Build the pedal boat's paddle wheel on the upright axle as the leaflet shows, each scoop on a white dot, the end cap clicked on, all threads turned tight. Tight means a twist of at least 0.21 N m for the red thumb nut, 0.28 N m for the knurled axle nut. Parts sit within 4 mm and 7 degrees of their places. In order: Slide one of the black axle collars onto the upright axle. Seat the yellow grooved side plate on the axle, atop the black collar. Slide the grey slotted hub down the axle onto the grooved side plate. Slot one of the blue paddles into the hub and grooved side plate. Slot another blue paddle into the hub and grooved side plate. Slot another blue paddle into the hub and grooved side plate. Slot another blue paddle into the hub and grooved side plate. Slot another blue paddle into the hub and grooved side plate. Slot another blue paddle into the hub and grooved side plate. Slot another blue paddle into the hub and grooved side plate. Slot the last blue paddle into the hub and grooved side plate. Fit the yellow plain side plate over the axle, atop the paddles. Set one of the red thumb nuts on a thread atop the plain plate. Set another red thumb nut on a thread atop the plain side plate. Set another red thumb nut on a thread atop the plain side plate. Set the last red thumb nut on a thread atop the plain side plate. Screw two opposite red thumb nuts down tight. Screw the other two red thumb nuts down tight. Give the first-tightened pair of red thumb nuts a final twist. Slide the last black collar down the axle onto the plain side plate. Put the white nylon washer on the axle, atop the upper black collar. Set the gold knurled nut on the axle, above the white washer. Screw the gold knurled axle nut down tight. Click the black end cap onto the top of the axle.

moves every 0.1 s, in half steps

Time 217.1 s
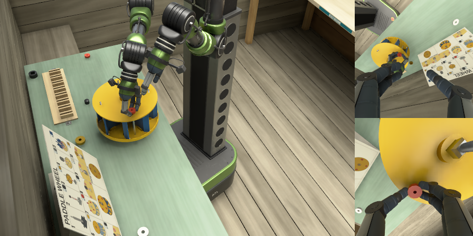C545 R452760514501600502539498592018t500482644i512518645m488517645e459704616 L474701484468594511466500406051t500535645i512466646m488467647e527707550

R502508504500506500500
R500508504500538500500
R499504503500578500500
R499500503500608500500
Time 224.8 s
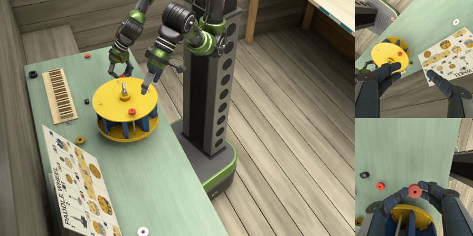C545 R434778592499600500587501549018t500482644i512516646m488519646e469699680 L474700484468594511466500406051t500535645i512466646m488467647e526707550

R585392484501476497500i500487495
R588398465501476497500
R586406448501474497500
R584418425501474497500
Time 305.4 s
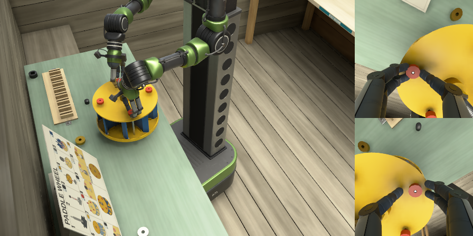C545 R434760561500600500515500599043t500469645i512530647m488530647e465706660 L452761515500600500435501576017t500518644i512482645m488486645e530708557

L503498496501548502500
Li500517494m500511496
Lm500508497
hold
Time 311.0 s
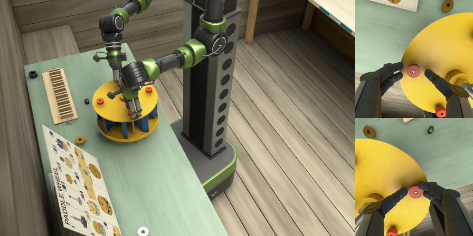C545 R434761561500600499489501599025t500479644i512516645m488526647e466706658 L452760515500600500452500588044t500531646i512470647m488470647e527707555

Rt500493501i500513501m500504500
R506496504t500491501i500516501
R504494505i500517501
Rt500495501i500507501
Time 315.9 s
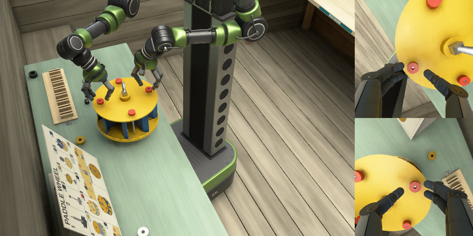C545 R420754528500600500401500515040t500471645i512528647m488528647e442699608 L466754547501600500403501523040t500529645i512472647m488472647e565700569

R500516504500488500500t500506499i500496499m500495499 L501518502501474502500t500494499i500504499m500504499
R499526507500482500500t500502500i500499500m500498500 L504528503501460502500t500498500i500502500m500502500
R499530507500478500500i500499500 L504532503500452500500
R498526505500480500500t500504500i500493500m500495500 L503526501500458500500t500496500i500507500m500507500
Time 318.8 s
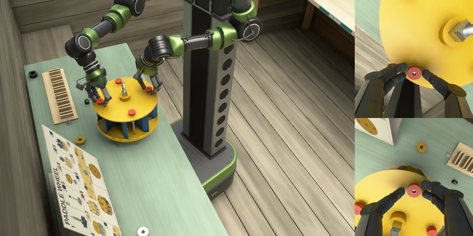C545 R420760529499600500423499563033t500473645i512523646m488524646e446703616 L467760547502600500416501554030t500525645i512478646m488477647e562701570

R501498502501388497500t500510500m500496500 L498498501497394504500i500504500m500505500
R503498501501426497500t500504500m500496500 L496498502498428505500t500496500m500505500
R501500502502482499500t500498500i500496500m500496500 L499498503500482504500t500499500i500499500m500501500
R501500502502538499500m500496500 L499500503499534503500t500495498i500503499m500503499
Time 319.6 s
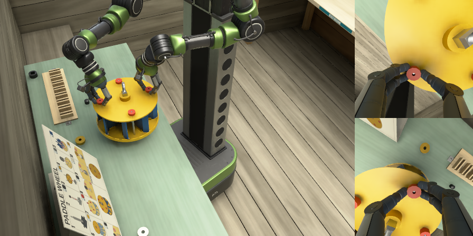C545 R420761529500600501421499561019t500480644i512516645m488518646e446703616 L467761547501600499414501551019t500520644i512484645m488484646e562701571

R501498502498650501500t500515494 L502496504501640502500
R501496502496646502500m500488496 L502496504501638502500
R503496501496628500500 L502496504503620501500t500488496i500509497m500508497
R502496499495602503500 L501496502502598499500t500490497i500507498m500506498
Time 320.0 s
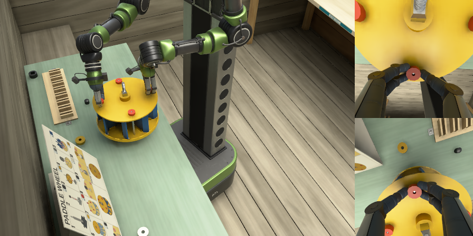C545 R420761529500600502490498600018t500481644i512516645m488518646e452706625 L467761547499600499475500597018t500519644i512483645m488484646e550705567

R502496499496566502500 L501496502502562499500m500507498
R502496499496534502500
R502496499498514501500
hold
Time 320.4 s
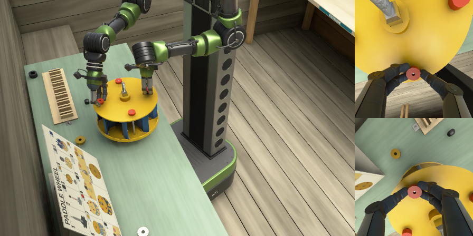C545 R420761529500600500519500598018t500481644i512516646m488518646e454706627 L467761547500600500501500600019t500519644i512483646m488483646e545706565

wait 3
R503496501
R503494501 L503496501
R504494503
hold
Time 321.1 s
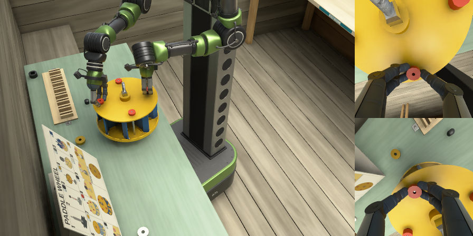C545 R420760529500600500519500598018t500481644i512516646m488518646e454706627 L467761547500600500501500600019t500520645i512483646m488483646e545706565

hold
R503492501500476500500t500512496i500492497m500490497 L504494503500478500500t500492497i500506498m500506498
R503492501500448500500t500504499i500497499m500496499 L504494503500452500500t500497499i500502499m500502499
R504492503500410500500t500499500i500501500m500501500 L503494501500416500500t500501500i500499500m500499500
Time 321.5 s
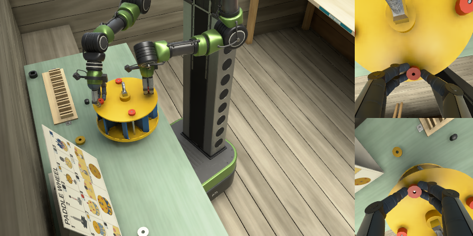C545 R420760529500600501503499600020t500480645i512516646m488519646e453706627 L467761547500600500486500599021t500521645i512483646m488483646e547706566

R504492503500382500500t500498500i500502500m500502500 L501494502500388500500t500502500i500498500m500498500
R504494503498362501500t500498500i500503500m500503500 L501494502500370500500t500503500i500497500m500497500
R504496503497352499500t500498500i500503500m500504500 L501496502500360500500t500503500i500496500m500496500
R502498499499354498500 L501498502501362502500
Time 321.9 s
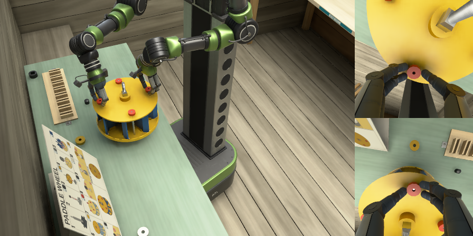C545 R420759530499600500433499574026t500477645i512520646m488522646e449704621 L467760547502600500424501565028t500524645i512479646m488479646e557703570

R500500500499358498500m500500501 L501500502499366503500t500500501i500499501m500499501
R500500500501374497500t500504500i500496500m500496500 L500500500499382503500t500496501i500504501m500504501
R501500502501394497500 L498498501499400503500t500496500m500504500
R502498504501442497500m500495500 L499498503499446503500t500499500i500505500m500505500
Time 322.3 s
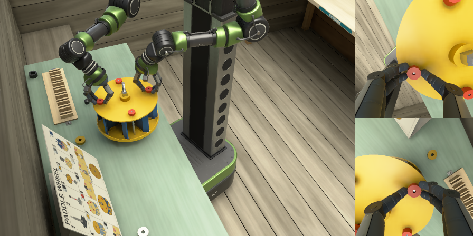C545 R420760529500600499401500513022t500479645i512518646m488520646e443700610 L467760547501600501400501504024t500522646i512482647m488481647e567700568

R502500504502498499500t500499500i500501500m500499500 L500500504499498503500t500495499i500503499m500503499
R502500504502554499500t500506498i500496498m500495498 L502500504499552503500t500489496i500506497m500508497
R501502502500596500500t500512495i500491497m500490496 L502500504499590503500t500490496m500507497
R501500502500622500500t500516494i500488496m500488495 L500500504499614503500t500492497i500503498m500505498
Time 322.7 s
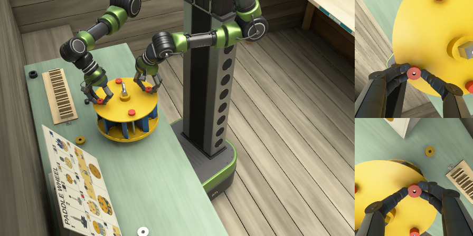C545 R420760529500600500409500541018t500481644i512516645m488518646e443701612 L467760547501600500405501531019t500520645i512484645m488483646e566700569

R501500502500638500500 L500498504501630502500t500491497i500504499m500506498
R501498502498646501500m500488497 L500498504501640502500t500488496i500506498m500508497
R501498502498648501500 L502498504501642502500t500489496i500506498
R501498502496642502500 L502498504501634502500t500489496i500507498m500509497
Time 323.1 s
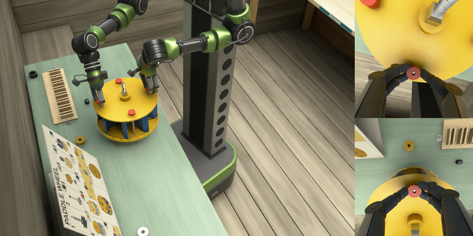C545 R420760529500600502468498595018t500482644i512516645m488517646e450705622 L467761547500600499455500589019t500519645i512484646m488483646e555704569

R501498502496620502500m500489496 L502498504502614499500
R503498501496584502500t500509497i500493498m500493498 L502496504502580499500t500493498i500504499m500506499
R503496501496526502500t500502499i500498499m500498499 L501496502502524499500t500499500i500501500m500501500
R503496501498470501500t500499500i500501500m500501500 L501496502502470499500t500501500i500499500m500499500
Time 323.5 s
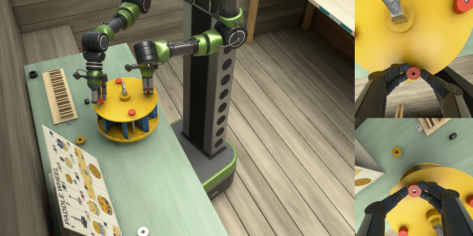C545 R420760529500600500509500600019t500480644i512517646m488518646e453706627 L467760547499600500492500600021t500520645i512483646m488482647e547706565

R504496503498416501500t500498500i500502500m500502500 L503496501502418499500t500502500i500498500m500498500
R503496501500380500500t500497500i500503500m500504500 L503496501500386500500t500503500i500496500m500497500
R503496501500360500500t500497500i500504500m500504500 L503498501499368498500t500504500i500496500m500497500
R503496501499352498500t500498500 L500498500500360500500
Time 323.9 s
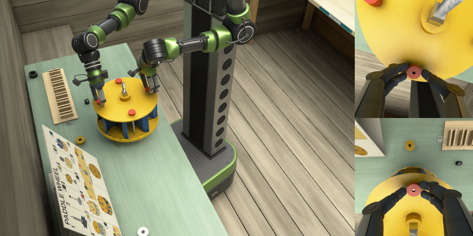C545 R420760529499600501446499584027t500477644i512520646m488521646e450705623 L467760547501600500435501576028t500524645i512480646m488479647e555704569

R500498500497354499500 L498498501500362500500
R500498500499360498500t500500501i500499501m500498500 L500500500499368503500t500499501i500501501m500503500
R500500500499378498500t500503501i500497501m500495500 L501500502499384503500t500496501i500504501m500505500
R501498502501402497500i500496501 L499498503497406504500t500496500i500504500m500505500
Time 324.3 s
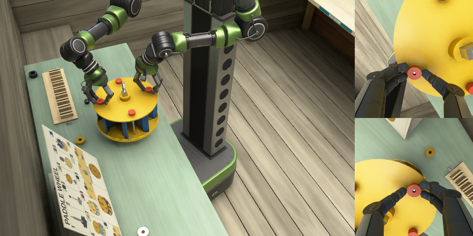C545 R420760529499600499403499523025t500477645i512520647m488519646e444701612 L467760547502600501401501514025t500523646i512481647m488481647e565700569

R503498501502452499500t500504500i500496500m500496500 L499498503498454505500t500498499i500501499m500501499
R501500502502508499500t500505500 L499498503499508503500t500494497i500503498m500503498
R501500502500564500500t500505498i500496498m500497499 L501500502499560503500t500489496i500507497m500508497
R501500502500602500500t500509496i500492497m500492497 L499500503498596501500
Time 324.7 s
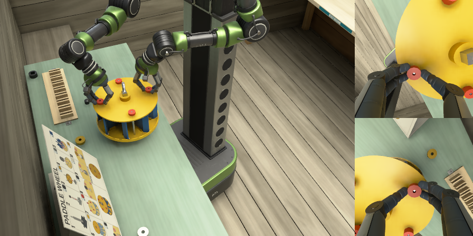C545 R420760529499600500404499529020t500480645i512517647m488518647e443700610 L467761547501600500402501519020t500521645i512484645m488483646e567700568

R501500502500626500500t500512495i500490496m500489496 L500498504499620503500t500489497
R501500502500640500500t500513495i500490496m500489496 L500498504501634502500t500488496i500506498m500508497
R501498502498648501500t500514495i500489496m500488496 L502498504503640501500t500491497i500504499m500506498
R501498502498648501500t500514494 L502498504503642501500m500507498
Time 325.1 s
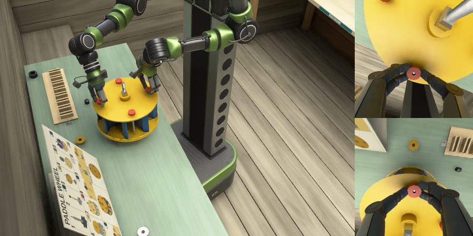C545 R420760529500600502453498588018t500481644i512516646m488516646e448704620 L467761547500600499441501581020t500520644i512484645m488483646e557703570

R501498502496638502500 L502496504503630501500t500491497i500506499
R501498502496616502500 L502496504503610501500i500505498
R503496501495584503500 L502498504502580499500
R503496501496548502500 L504498503502546499500i500506498
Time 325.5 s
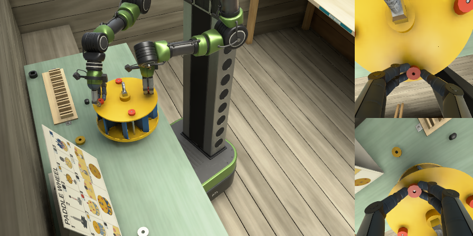C545 R420760529500600501514499599018t500481644i512516646m488516646e453706627 L467761547499600500497500600020t500520644i512484645m488483646e547706566

hold
Rt500512496i500490497m500490496 L503498501500506500500
Rt500510497i500492498m500491497 Li500507498m500508497
Rt500509497i500493498m500492497 Lt500489496i500508497m500510497
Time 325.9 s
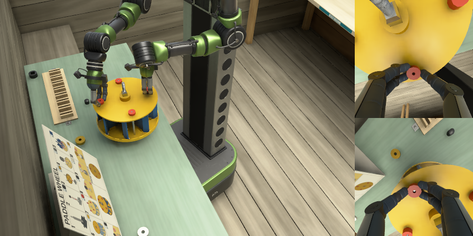C545 R420760529500600500519500598018t500481644i512516646m488517646e454706627 L467761547500600500502500600020t500520644i512484645m488483646e545706565

Lt500488495i500509496m500511496
Lt500487495i500510496
Lt500486495i500511496m500513496
hold
R502498504
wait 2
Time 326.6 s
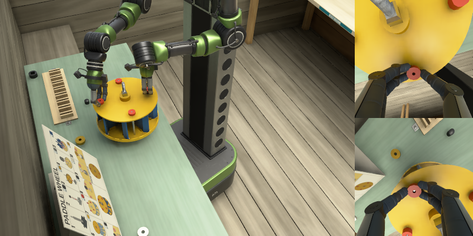C545 R420760529500600500519500598019t500481644i512516646m488517646e454706627 L467761547500600500502500600019t500520644i512485645m488483646e545706565

R503498501500476500500t500505499i500496499m500496499 L502496504500476500500t500492498i500506498m500507498
R503496501500448500500t500501500i500499500m500499500 L502496504500450500500t500499500i500501500m500501500
R504496503500410500500t500499500i500501500m500501500 L502496504500414500500t500501500i500499500m500499500
R504496503500382500500t500498500i500503500m500503500 L501496502500388500500t500502500i500497500m500497500
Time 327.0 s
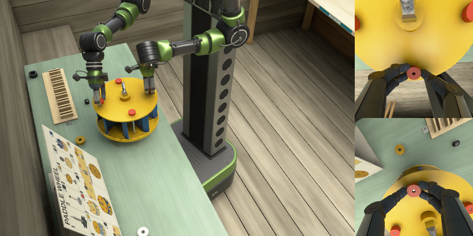C545 R420760529500600501487499599022t500479645i512518647m488517646e453706626 L467760547500600500472500596022t500522645i512484645m488481647e549705566

R502496504500362500500t500497500i500504500m500504500 L503496501500370500500t500503500i500496500m500497500
R501498502497354499500t500497500i500504500m500505500 L500496500500360500500m500497500
R502498499497354499500t500498499 L500498500501362502500t500503500i500498500
R502498499499360498500t500500501i500501500m500501500 L500498500499366503500i500498501m500501500
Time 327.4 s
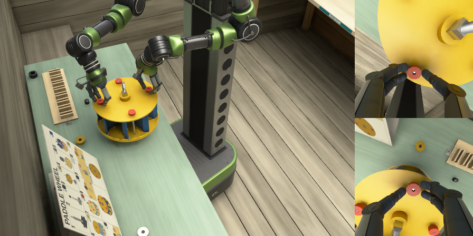C545 R420760530499600500419499559029t500475645i512521647m488522646e447704618 L467760547502600500413501549028t500525645i512480646m488479646e560702570

R502498499499374498500t500504500i500495500m500496500 L500500500499382503500i500503501m500505500
R500498500501394497500i500495500 L498498501499400503500i500503501
R501500502501442497500t500505500i500495500m500496500 L497498504500444504500t500501500i500504500
R501500502502498499500t500504500i500500499m500497500 L497498504499498503500t500497500i500501500
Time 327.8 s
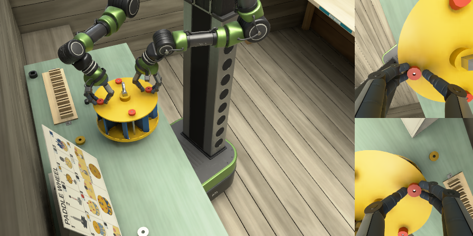C545 R420760529500600499400500509022t500479645i512519647m488518646e442699608 L467760547501600501400501501026t500526645i512483646m488483647e567700567

R502500504502554499500t500502500i500497499m500499500 L500500504499550503500t500491498i500505498m500505498
R502500504500596500500t500507497i500492497m500495498 L500500504499590503500t500485495i500509496m500510496
R499500503500622500500t500511496i500488497m500491497 L500500504499614503500t500484495i500511496m500512496
R499500503500638500500t500512495i500488496m500490497 L500498504499632503500t500485495i500511496m500511496
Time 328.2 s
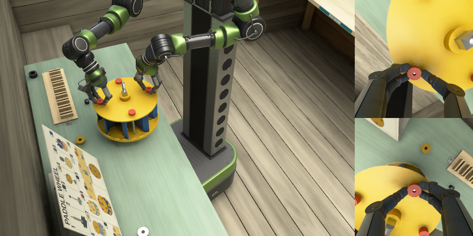C545 R420760529500600501418499558019t500481645i512518646m488516646e445702615 L467761547501600500412501547019t500521644i512485645m488485646e564701570

R499500503498646501500t500514494i500487495m500490496 L499496503501640502500
R501500502498648501500t500515494 L501496502501642502500
R501498502496642502500i500488496m500491497 L502496504503634501500
R500498500496622502500 L502498504503614501500
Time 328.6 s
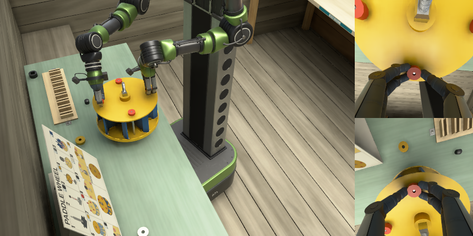C545 R420760529500600502487498599018t500481644i512517646m488516645e451706625 L467761547499600499472500596019t500521644i512484646m488485646e552705568

R500496500496586502500t500510496i500492497m500494498 L502496504502580499500t500491497i500507498m500507498
R501496502496526502500t500502499i500498499m500498499 L502496504502524499500t500498499i500502499m500502499
R501496502498468501500t500499500i500501500m500501500 L502496504501470497500t500501500i500499500m500499500
R501496502498414501500t500498500i500502500m500502500 L502496504499418498500t500503500i500498500m500498500
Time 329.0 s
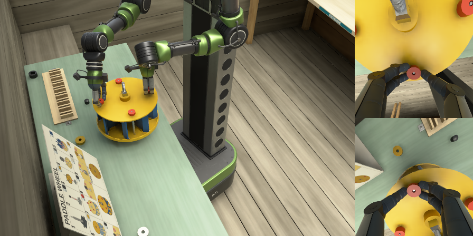C545 R420760529500600501500499600022t500479645i512519646m488517646e453706627 L467760547500600500484500599022t500522644i512482646m488483646e547706566

R501496502500380500500t500497500i500503500m500504500 L501496502499386498500t500504500i500497500m500498500
R503496501498360501500t500497500i500504500m500504500 L501496502500366500500m500498499
R503496501497352499500t500497500i500503500 L500496500501358502500t500501500
R502498499497354499500 L500498500501360502500t500499500i500497500m500496500
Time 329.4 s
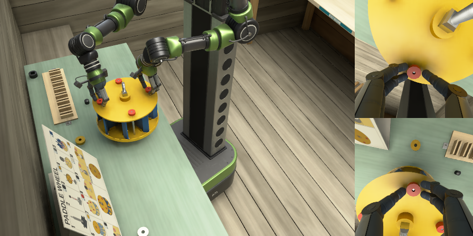C545 R420760530499600500430499571029t500475645i512522646m488521646e448704620 L467760547502600500422501562028t500525644i512480646m488481645e557703570

R502498499499360498500t500501501i500498500m500499501 L500500500499366503500t500500501i500501500m500500501
R502498499501378497500t500503501i500496500m500497501 L498500501499384503500t500492501i500504500m500503501
R501498502501402497500i500496500 L498498501497406504500i500504501
R501498502502454499500t500505500i500496500m500496500 L497498504498454505500t500501500i500504500m500504500
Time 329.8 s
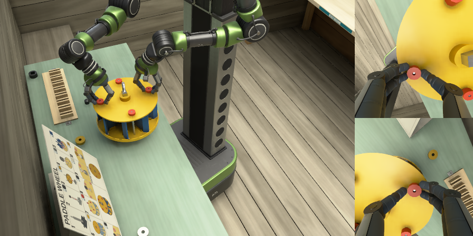C545 R420760529500600499401500517025t500477646i512520646m488519647e443700610 L467760547502600501400501508022t500521646i512482646m488482647e567700568

R501500502502510499500t500505500i500496500 L499500503499508503500t500499498i500501499m500502499
R501500502500564500500t500503499i500498499 L501500502499560503500t500492497i500505498m500506498
R501500502500600500500t500508496i500493497m500493497 L499498503499594503500t500485495i500509496m500510496
R501500502500626500500t500514494i500489496m500488495 L500498504499618503500t500485494i500510496m500510496
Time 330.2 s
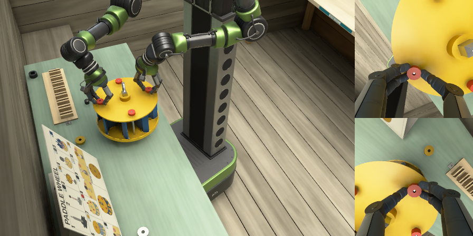C545 R420760529499600500411499545020t500480645i512518646m488517646e444701612 L467761547501600500406501534019t500520644i512485645m488484646e565700570

R501500502500640500500 L500498504501632502500t500485495i500510497m500512496
R501498502498648501500t500515494i500489496m500488496 L500496504501640502500i500510497
R501498502496648502500i500489496 L502496504503642501500
R501498502496638502500 L502496504503632501500t500486495i500511496
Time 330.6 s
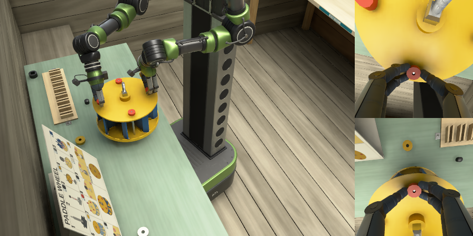C545 R420760529500600502473498596019t500481644i512517646m488516646e450705623 L467761547500600499458501591018t500519644i512484646m488484646e554704569

R501498502496616502500 L501496502503610501500
R500498500496584502500 L502496504502580499500
R500498500496548502500 L502496504502546499500
hold
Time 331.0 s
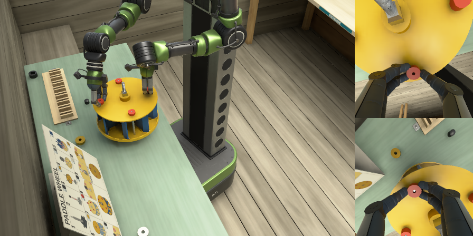C545 R420760529500600500518500598019t500481644i512517646m488516646e454706627 L467761547499600500501500600018t500519644i512484646m488484646e546706565

hold
R501496502
hold
R501496502500498500500t500512496i500491497m500491497 L503498501500496500500t500489496i500509497m500510497
R502496504500478500500t500504499i500496499m500496499 L503496501500478500500t500496499i500503499m500504499
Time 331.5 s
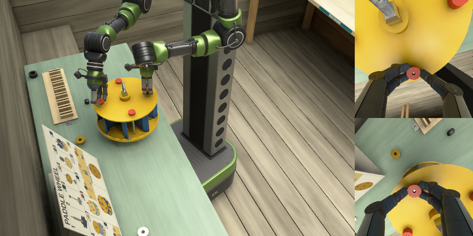C545 R420760529500600500519500598019t500481644i512517646m488516646e454706627 L467761547500600501502499600018t500519644i512484646m488484646e545706565

R502496504500452500500t500499500i500501500m500501500 L501496502500454500500t500501500i500499500m500499500
R502496504500416500500t500498500i500502500m500502500 L501496502500420500500t500502500i500498500m500498500
R501496502500386500500t500498500i500503500m500504500 L501496502500390500500t500503500i500497500m500497500
R503496501500364500500t500497500i500504500m500504500 L501496502500370500500t500504500i500496500m500496500
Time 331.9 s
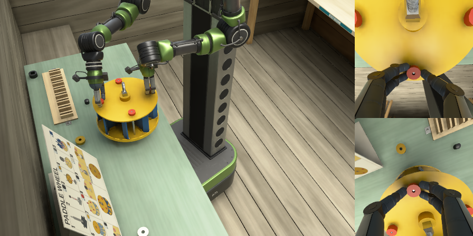C545 R420760530500600501481499598024t500478645i512519646m488518646e452706625 L467760547500600500466500594023t500522645i512482646m488481646e551705568

R503498501497352499500 L501496502500360500500i500496500
R502498499497352499500t500498499m500502500 L501498502500360500500i500496500m500496500
R500498500499358498500i500502500m500504500 L500500500498364501500i500496500m500496500
R502498499499372498500t500503501i500496501m500496501 L500500500499378503500t500497501i500504501m500505500
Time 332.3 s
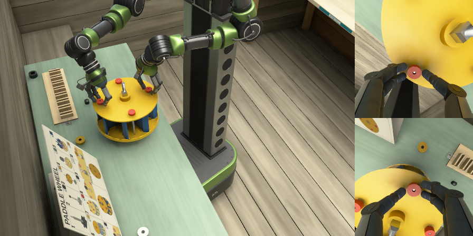C545 R420760530499600500414499552030t500475644i512523646m488522646e445703615 L467760547502600500409502542031t500525645i512477646m488477647e562701570

R501498502501392497500t500508501m500496500 L498498501498398505500i500504501m500505500
R503498501501436497500t500505501m500495500 Lt500496500
R501500502502492499500t500501501i500495500m500496500 L499500503499492503500t500495500i500504500m500504500
R501500502500550500500t500504498i500495498m500495498 L499500503498546501500t500496499i500503499m500502499
